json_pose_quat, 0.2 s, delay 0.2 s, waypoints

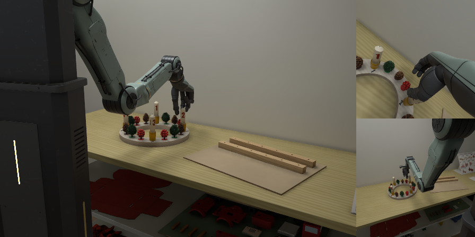R 730 -146 113, 4 0 -100, 97 -23 4, 49, tips 20 22 148, 31 90 150, 8 91 150, -13 48 80. Base. Camera -813 -559 506, 93 26 -26, 27 -96 1
{"arm": {"position": [0.730, -0.146, 0.113], "rotation": [0.014, 0.785, 0.619, 0.015], "gripper": 0.049, "thumb": [0.020, 0.022, 0.148], "index": [0.031, 0.090, 0.150], "middle": [0.008, 0.091, 0.150], "ring": [-0.013, 0.048, 0.080]}, "base": [0.000, 0.000, 0.000]}

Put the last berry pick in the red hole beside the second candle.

{"arm": {"position": [0.706, -0.175, 0.173], "rotation": [0.014, 0.785, 0.620, 0.012], "gripper": 0.083, "thumb": [0.020, 0.004, 0.148], "index": [0.031, 0.108, 0.150], "middle": [0.008, 0.109, 0.150]}, "base": [0.000, 0.000, -0.001]}
